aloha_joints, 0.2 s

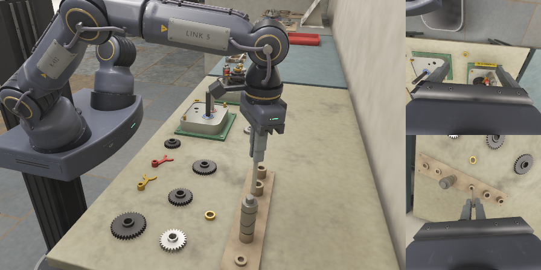R joints -2 50 1 49 -21 82 -24, 629 -232 1011, 0 0 -100, -50 87 0, 9. L joints -5 -13 -22 113 -25 74 -11, 283 376 1068, 0 0 -100, 0 100 0, 110. Torso joints 518. Base. Camera 679 -784 1358, -25 84 -49, 96 29 0
[-0.087, -0.222, -0.380, 1.972, -0.434, 1.297, -0.186, 1.00, -0.040, 0.872, 0.021, 0.860, -0.366, 1.435, -0.413, 0.08, 0.518, 0.000, 0.000, 0.000]

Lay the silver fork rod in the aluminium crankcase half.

[-0.087, -0.222, -0.380, 1.972, -0.434, 1.297, -0.186, 1.00, -0.120, 0.790, 0.023, 0.998, -0.365, 1.412, -0.315, 0.00, 0.518, 0.000, 0.000, 0.000]
